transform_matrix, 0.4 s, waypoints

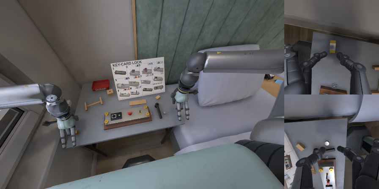R 418 -297 139, 0 -1 -100, -100 -1 0, 30, tips 0 -25 145, 23 102 129, 0 23 147, -23 100 132. L 419 366 61, -9 21 -97, 99 12 -7, 25, tips 0 22 145, 23 -101 131, 0 -20 147, -23 -101 131. Base. Camera 129 -16 656, 63 -13 -77, -20 -98 0
right matrix: 0.010 -1.000 -0.004 0.418 -1.000 -0.010 -0.007 -0.297 0.007 0.004 -1.000 0.139; gripper: 0.030; thumb: 0.000 -0.025 0.145; index: 0.023 0.102 0.129; middle: 0.000 0.023 0.147; ring: -0.023 0.100 0.132
left matrix: -0.104 0.990 -0.090 0.419 0.970 0.121 0.213 0.366 0.222 -0.065 -0.973 0.061; gripper: 0.025; thumb: 0.000 0.022 0.145; index: 0.023 -0.101 0.131; middle: 0.000 -0.020 0.147; ring: -0.023 -0.101 0.131
base: 0.000 0.000 0.000

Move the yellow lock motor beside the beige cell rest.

right matrix: 0.010 -1.000 -0.003 0.419 -1.000 -0.010 -0.007 -0.297 0.007 0.003 -1.000 0.138; index: 0.023 0.103 0.129; ring: -0.023 0.103 0.129
left matrix: -0.105 0.990 -0.090 0.420 0.968 0.122 0.219 0.367 0.228 -0.064 -0.972 0.026; index: 0.023 -0.103 0.130; middle: 0.000 -0.020 0.146; ring: -0.023 -0.103 0.130
